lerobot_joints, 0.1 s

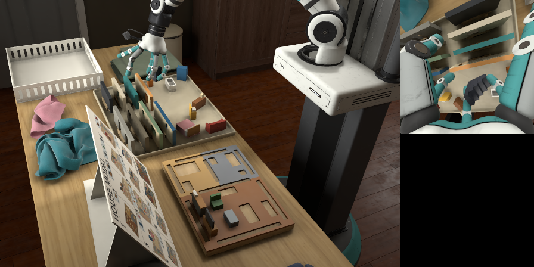R joints 43 39 99 32 36 92, 548 -350 132, 34 11 -94, -88 -31 -35, 106, tips 0 -78 146, 119 -39 122, 32 42 146, -31 41 147, -35 -12 147. Torso joints 683. Base. Camera 920 954 867, -34 -73 -60, -92 40 3
{"j1.pos": 43.2, "j2.pos": 38.7, "j3.pos": 99.0, "j4.pos": 31.8, "j5.pos": 36.4, "j6.pos": 92.5, "grip.pos": 67, "thumb_x.pos": 0.0, "thumb_y.pos": -77.8, "thumb_z.pos": 146.4, "index_x.pos": 119.3, "index_y.pos": -38.5, "index_z.pos": 122.3, "middle_x.pos": 31.9, "middle_y.pos": 41.8, "middle_z.pos": 146.4, "ring_x.pos": -31.3, "ring_y.pos": 41.4, "ring_z.pos": 146.7, "little_x.pos": -35.4, "little_y.pos": -11.7, "little_z.pos": 147.0, "t1.pos": 682.9, "forward.pos": 0.0, "left.pos": 0.0, "turn_left.pos": 0.0}

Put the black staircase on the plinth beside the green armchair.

{"j1.pos": 41.4, "j2.pos": 38.7, "j3.pos": 99.1, "j4.pos": 30.8, "j5.pos": 42.9, "j6.pos": 77.2, "grip.pos": 65, "thumb_x.pos": 0.0, "thumb_y.pos": -77.9, "thumb_z.pos": 146.4, "index_x.pos": 119.5, "index_y.pos": -38.5, "index_z.pos": 122.2, "middle_x.pos": 29.4, "middle_y.pos": 41.0, "middle_z.pos": 146.2, "ring_x.pos": -28.8, "ring_y.pos": 40.4, "ring_z.pos": 146.4, "little_x.pos": -36.2, "little_y.pos": -11.2, "little_z.pos": 147.4, "t1.pos": 682.9, "forward.pos": 0.0, "left.pos": -0.1, "turn_left.pos": 0.0}
